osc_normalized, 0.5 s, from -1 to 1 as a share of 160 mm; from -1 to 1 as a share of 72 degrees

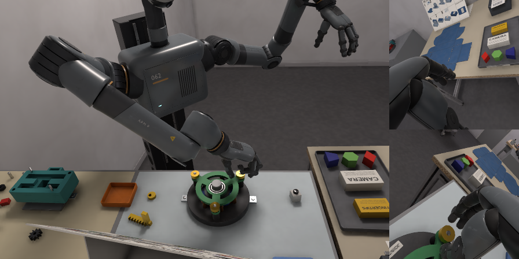R 492 -3 82, 2 0 -100, 41 91 1, 36, tips 17 20 124, 26 73 124, 6 73 124, -13 40 67. L 370 505 281, 0 0 -100, -100 0 0, 96, tips 17 13 122, 29 -106 123, 6 -107 125, -18 -107 121. Base. Camera 941 -356 663, -73 36 -58, 52 85 -12

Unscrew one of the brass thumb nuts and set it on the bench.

[-0.003, -0.002, 0.000, 0.000, 0.000, 0.000, 0.24, 0.000, 0.000, 0.000, 0.000, 0.000, 0.000, 0.000, 0.000, 0.000, 0.000, 0.000, 0.000, 0.000, 0.000, 0.000, 0.000, 0.000, 0.000, -1.00, 0.000, 0.000, 0.000, 0.000, 0.000, 0.000, 0.000, 0.000, 0.000, 0.000, 0.000, 0.000, 0.000, 0.000, 0.000]
